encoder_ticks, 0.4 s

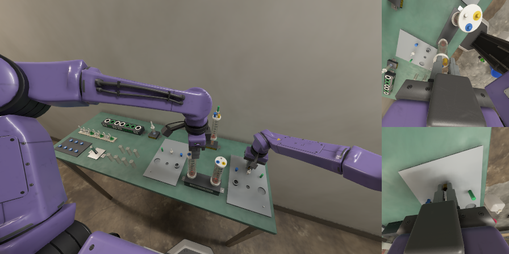R joints 107 32 49 87 89 71 -147, 551 -189 32, 0 0 -100, -13 -99 0, 11. L joints 146 26 54 113 -20 -84 14, 404 76 258, 0 -1 -100, -95 -30 0, 19. Torso joints 781. Base. Camera 130 21 644, 71 19 -68, 25 -97 0
3268,2408,2609,3036,3063,2861,370,11,3714,2348,2658,3333,1820,1089,2208,19,781,0,0,2048

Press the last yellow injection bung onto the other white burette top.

3279,2411,2610,3041,3064,2868,367,0,3726,2354,2659,3316,1846,1058,2202,19,781,0,0,2048
